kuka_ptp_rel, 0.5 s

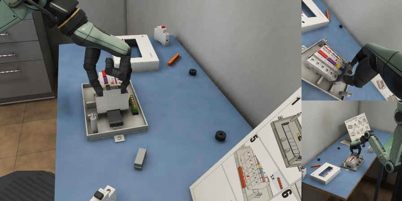R joints 77 -4 124 9 -82 -33, 213 -425 102, -15 -14 -98, 68 -73 0, 25, tips 19 23 149, 20 81 150, 8 54 76, -13 51 67. Torso joints 740. Base. Camera -196 -732 451, 71 35 -61, 46 -89 3

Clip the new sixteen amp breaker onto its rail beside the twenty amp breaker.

PTP_REL {A1 -0.29, A2 1.39, A3 -2.99, A4 0.53, A5 -0.86, A6 1.47}
GRIP(10.0)
